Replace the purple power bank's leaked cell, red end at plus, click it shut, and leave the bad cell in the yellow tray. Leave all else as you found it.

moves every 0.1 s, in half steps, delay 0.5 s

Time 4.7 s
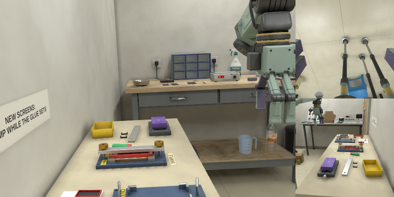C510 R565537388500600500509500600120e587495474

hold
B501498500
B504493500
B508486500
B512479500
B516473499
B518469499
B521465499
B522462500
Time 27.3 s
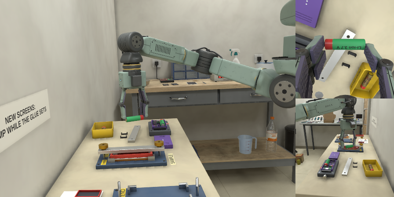C510 R487553482500600500417499445064e560512531

R535500558499434498500e545514528
R530504550499444498500e535520523
R519520535502460499500e525524518
R511534519502478499500e514524512
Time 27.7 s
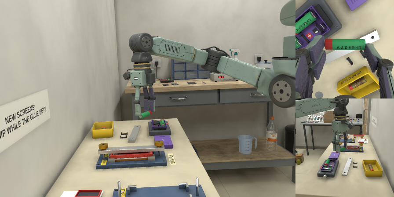C510 R495553496500600500459500409064e573511539

R505540509500490500500e507520507
R501538502
R500522500
hold
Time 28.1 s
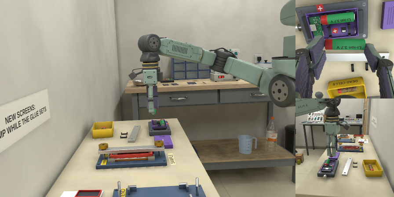C510 R502554507500600500499500400064e581515545

hold
hold
hold
R500508500
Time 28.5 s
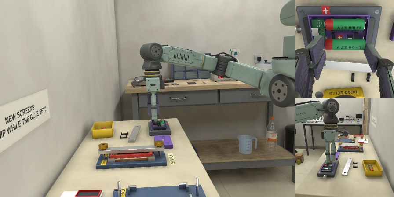C510 R502562508500600500504500400064e582519546

R500516500
R500518500502500499500
R500516500
R500516500
R500520500
hold
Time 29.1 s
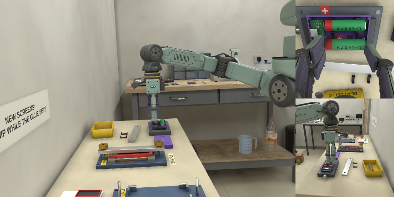C510 R502564508500600500503500400064e582520547

hold
R500504500
R500498500
hold
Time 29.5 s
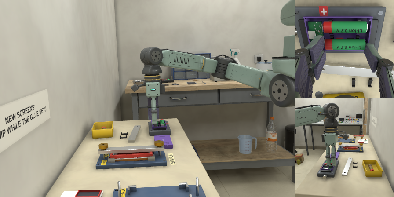C510 R502566508500600500503500400064e582522547

hold
R500498500500500500510
hold
hold
hold
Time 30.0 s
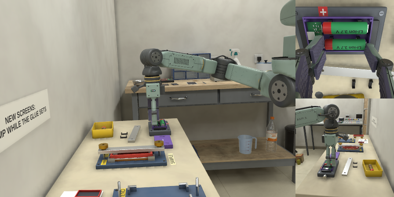C510 R502566508500600500503500400064e582522547

R500492500500500500540
R500474500500500500540e503480498
R500468493500500500540
R503474482500500500536
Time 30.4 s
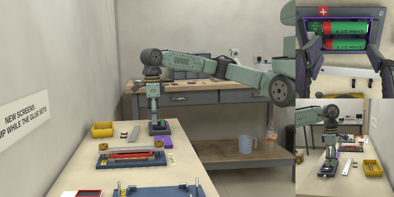C510 R502566508500600500503500400074e582522547

R506486464
R510494440
R515502421e478488487
R516504411
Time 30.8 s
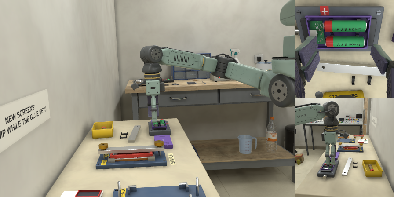C510 R503562507500600500503500400092e582519546

R517504405
R517504405e460494477
R514512416e466492479
R510522440
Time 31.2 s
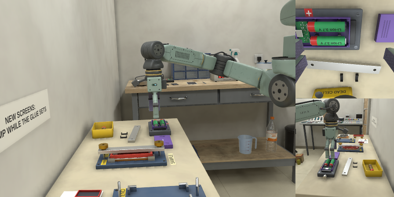C510 R505560496500600500503500400120e579517544

R508530463
R503536482
R501528495
R501514497
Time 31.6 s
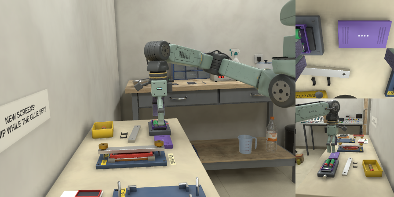C510 R508561477500600501503501400120e572516540

R500502500
hold
hold
hold
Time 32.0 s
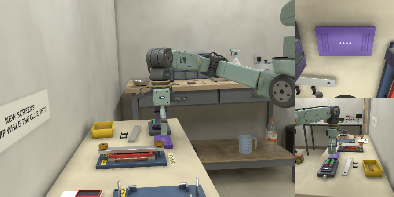C510 R510568470500600500503500400120e568518538

R500512500
R500526500e501506502
R500530500
R500526500
R500522500
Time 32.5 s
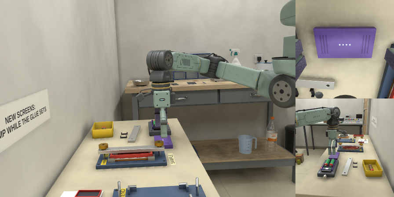C510 R510568470500600500503500400120e568519538

R500520500
R500512500
R500504500
hold
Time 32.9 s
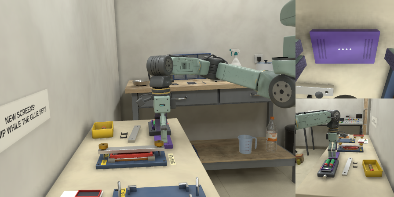C510 R510574470500600500504500400120e568521539

R500500500500498500473
hold
hold
hold
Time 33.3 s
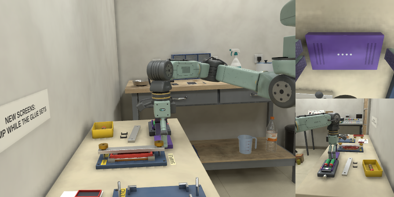C510 R510577470500600500503500400120e568522539

hold
hold
hold
hold
hold
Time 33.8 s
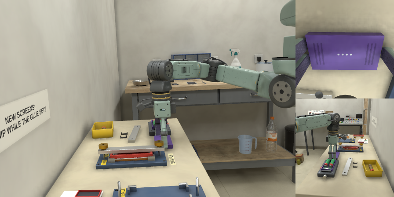C510 R510577470500600500504500400104e568522539

hold
R500480500
R500458500
R499440503e505466497
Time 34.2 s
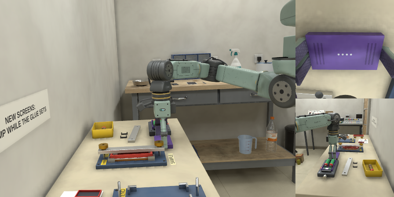C510 R510577470500600500504500400103e568522539

R499434510e508464498
R498452532e518478506
R497472556e532494518
R495488580e544506527
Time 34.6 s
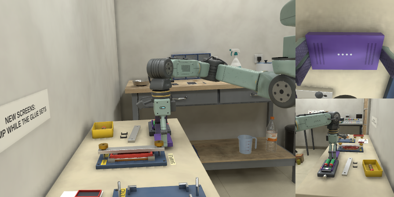C510 R510573470500600500504500400103e568521539

R496498596e551512530
R495502604e553512529
R494502605e548514525
R495502592e539510518
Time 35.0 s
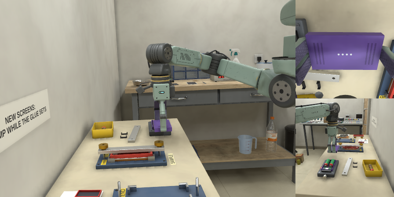C510 R509562475500600500504500400103e570516539

R497504577e532508513
R497514549e520510509
R497524523e510510505
R498518508e504506502
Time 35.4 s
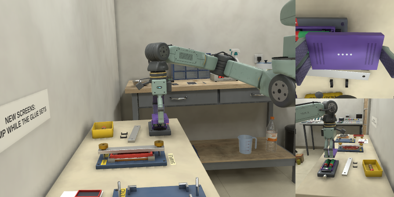C510 R508561496500600499504499400103e580518545

Re501506502
hold
hold
R501510497
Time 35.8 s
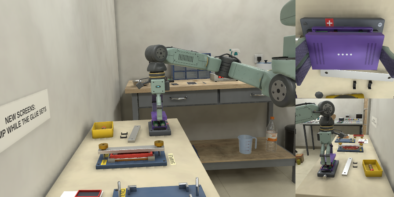C510 R507565511500600500504500400103e587521548

R501518497500502500500
R500520500
R501520502
R500518500
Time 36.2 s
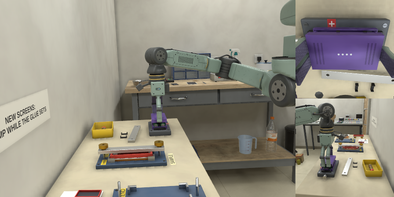C510 R507565511500600500504500400103e587521549

R500520500500500500500
R500522500
hold
hold
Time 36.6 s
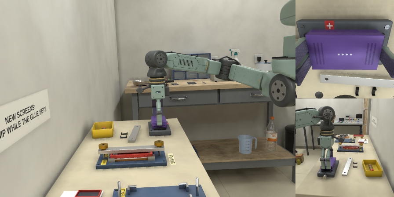C510 R507569511500600500504500400103e587524549

R500510500e505496501
R500500500
R500498500
hold
hold
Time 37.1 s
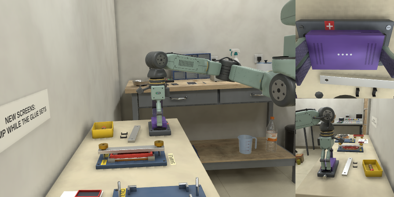C510 R507569511500600500504500400103e587524549

R500498500500500500511
hold
hold
hold
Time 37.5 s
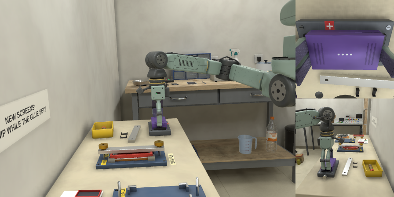C510 R507569511500600500504500400103e588523549

hold
hold
R500490500500500500506
R500472500
R500450500
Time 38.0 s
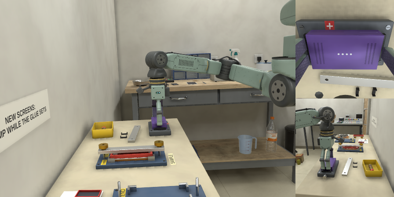C510 R507569511500600500504500400114e588523549

R500430500e495464491
R499428498e497448488
R502442499e506440487
R502464499e508454490
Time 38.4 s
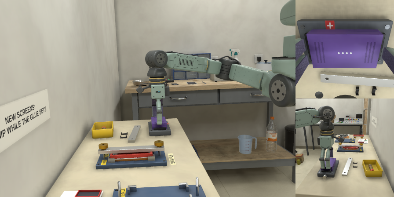C510 R507567511500600500504500400116e588523549

R500486500
hold
hold
hold
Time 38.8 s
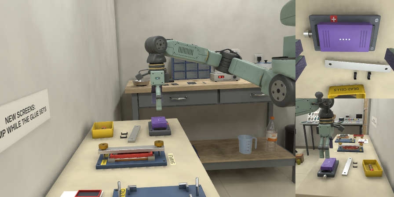C510 R507553511500600500504500400120e587515547

hold
hold
hold
hold
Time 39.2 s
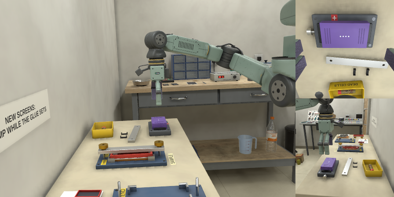C510 R507550511500600500504500400120e588509546

hold
hold
hold
hold
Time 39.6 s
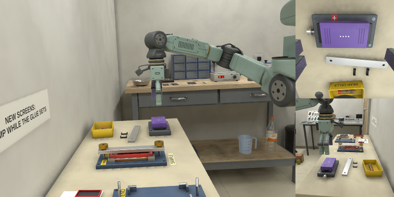C510 R507550511500600500504500400120e588509546

hold
hold
hold
hold
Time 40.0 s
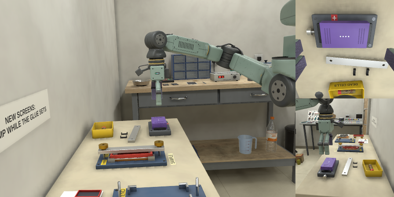C510 R507550511500600500504500400120e588509546

done
